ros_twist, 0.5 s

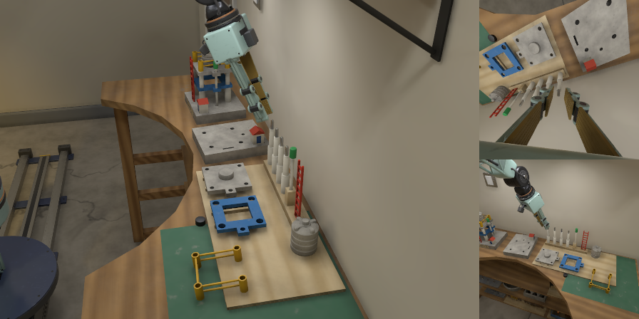R 939 -293 189, 36 -20 -91, 48 87 0, 31. Camera 662 -1455 772, 16 84 -53, 98 -19 -1

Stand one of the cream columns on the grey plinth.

twist: {linear: {x: 0.022, y: -0.012, z: -0.056}, angular: {x: 0.00, y: 0.00, z: 0.00}}
gripper: {position: 0.031}
